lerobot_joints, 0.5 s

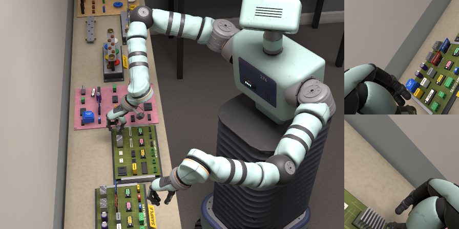R joints 106 66 -109 110 -146 82 -91, 559 -263 876, 0 0 -100, 81 -58 0, 8, tips 13 25 104, 13 54 105, 5 36 60. L joints 81 41 -24 60 101 -102 11, 683 200 1023, 0 0 -100, -71 70 0, 10, tips 13 -28 105, 18 -51 105, 4 -51 106. Torso joints 195. Base. Camera 1195 930 2160, -45 -59 -67, -80 60 0
{"right_j1.pos": 106.3, "right_j2.pos": 66.5, "right_j3.pos": -109.3, "right_j4.pos": 109.8, "right_j5.pos": -145.9, "right_j6.pos": 82.2, "right_j7.pos": -90.6, "right_grip.pos": 10, "right_thumb_x.pos": 13.0, "right_thumb_y.pos": 24.8, "right_thumb_z.pos": 104.0, "right_index_x.pos": 13.4, "right_index_y.pos": 54.0, "right_index_z.pos": 104.8, "right_middle_x.pos": 5.2, "right_middle_y.pos": 36.4, "right_middle_z.pos": 60.2, "left_j1.pos": 80.9, "left_j2.pos": 41.1, "left_j3.pos": -23.5, "left_j4.pos": 60.2, "left_j5.pos": 101.3, "left_j6.pos": -101.6, "left_j7.pos": 10.7, "left_grip.pos": 13, "left_thumb_x.pos": 12.8, "left_thumb_y.pos": -28.0, "left_thumb_z.pos": 104.7, "left_index_x.pos": 17.8, "left_index_y.pos": -50.6, "left_index_z.pos": 105.2, "left_middle_x.pos": 3.6, "left_middle_y.pos": -51.0, "left_middle_z.pos": 105.5, "t1.pos": 194.8, "forward.pos": 0.0, "left.pos": 0.0, "turn_left.pos": 0.0}

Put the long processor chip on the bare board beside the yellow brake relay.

{"right_j1.pos": 107.0, "right_j2.pos": 75.6, "right_j3.pos": -112.2, "right_j4.pos": 105.4, "right_j5.pos": -141.2, "right_j6.pos": 96.3, "right_j7.pos": -82.7, "right_grip.pos": 51, "right_thumb_x.pos": 13.0, "right_thumb_y.pos": 2.6, "right_thumb_z.pos": 104.2, "right_index_x.pos": 13.1, "right_index_y.pos": 76.5, "right_index_z.pos": 105.0, "right_middle_x.pos": 5.1, "right_middle_y.pos": 36.6, "right_middle_z.pos": 62.3, "left_j1.pos": 80.8, "left_j2.pos": 41.0, "left_j3.pos": -23.5, "left_j4.pos": 60.2, "left_j5.pos": 101.2, "left_j6.pos": -101.5, "left_j7.pos": 10.6, "left_grip.pos": 12, "left_thumb_x.pos": 12.8, "left_thumb_y.pos": -28.0, "left_thumb_z.pos": 104.8, "left_index_x.pos": 17.7, "left_index_y.pos": -50.9, "left_index_z.pos": 105.8, "left_middle_x.pos": 3.6, "left_middle_y.pos": -51.1, "left_middle_z.pos": 105.6, "t1.pos": 195.2, "forward.pos": -0.2, "left.pos": -0.1, "turn_left.pos": 0.0}
